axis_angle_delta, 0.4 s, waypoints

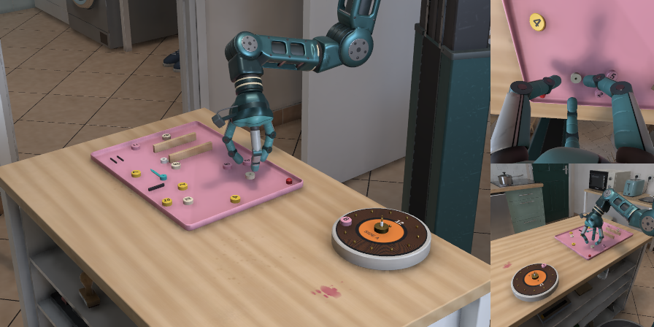R 395 142 53, -1 1 -100, 1 -100 -1, 42, tips 0 -29 153, 25 15 152, -25 14 153. Base. Camera 684 1746 860, -15 -88 -45, -98 18 -2

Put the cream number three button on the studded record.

position: 0.5 -0.6 -1.2; rotation: -0.30 -0.28 -0.91 1.9; gripper: 4.2; thumb: 0.0 0.0 0.0; index: 0.0 0.0 0.0; middle: 0.0 0.0 0.0
base: 0.0 0.0 0.0
